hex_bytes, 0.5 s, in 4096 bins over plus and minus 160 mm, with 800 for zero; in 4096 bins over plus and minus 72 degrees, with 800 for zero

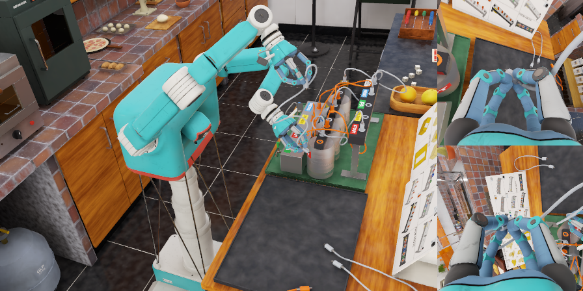R 170 621 1112, 50 70 -51, 8 55 83, 5, tips 0 -13 121, 3 0 115, 0 6 116, -15 0 121. L 186 920 1197, 59 55 -59, 24 -82 -52, 5, tips 0 14 122, 5 0 117, 0 -4 116, -14 0 122. Base. Camera 1138, -7 59 80, 99 11 0

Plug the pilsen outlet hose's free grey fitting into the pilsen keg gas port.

7628B1B4F7FB7F07EAFFF800800800800800800800800800800800800B5C81B3769737D15EAFFF800800800800800800800800800800800800800800800
